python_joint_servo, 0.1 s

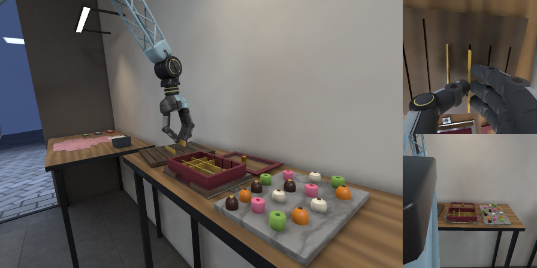R joints 4 36 3 110 -6 29 18, 702 -22 73, 8 -2 -100, 96 -25 8, 0, tips 0 -12 176, 30 9 178, 0 9 179, -30 11 178. Torso joints 570. Camera 221 -690 232, 66 73 -18, 73 -68 -6
arm.servo_j([0.071, 0.628, 0.055, 1.926, -0.104, 0.512, 0.320])
arm.gripper.move(0.000)
arm.move_thumb(0.000, -0.012, 0.176)
arm.move_index(0.030, 0.009, 0.178)
arm.move_middle(0.000, 0.009, 0.179)
arm.move_ring(-0.030, 0.011, 0.178)
torso.move(0.570)

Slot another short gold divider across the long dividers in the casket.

arm.servo_j([0.180, 0.591, 0.111, 1.951, -0.129, 0.525, 0.147])
arm.move_thumb(0.000, -0.002, 0.172)
arm.move_index(0.030, 0.004, 0.177)
arm.move_middle(0.000, 0.002, 0.176)
arm.move_ring(-0.030, 0.006, 0.176)
